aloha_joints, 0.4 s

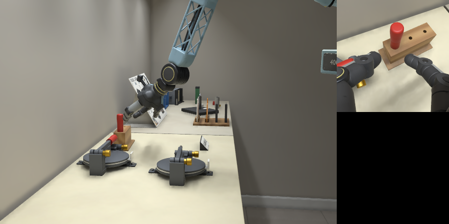R joints 35 60 -5 97 24 -27 83, 706 -593 1054, 43 -63 -65, -82 -57 0, 39, tips 0 -32 176, 30 125 157, 0 30 178, -30 124 157. Torso joints 792. Camera 1141 933 1345, -36 -92 -17, -93 36 0
[0.603, 1.054, -0.092, 1.694, 0.427, -0.470, 1.454, 0.25, 0.000, -0.032, 0.176, 0.030, 0.125, 0.157, 0.000, 0.030, 0.178, -0.030, 0.124, 0.157, 0.792]

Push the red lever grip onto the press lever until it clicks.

[0.627, 1.107, -0.098, 1.590, 0.412, -0.421, 1.449, 0.25, 0.000, -0.032, 0.176, 0.030, 0.125, 0.157, 0.000, 0.030, 0.178, -0.030, 0.124, 0.158, 0.792]
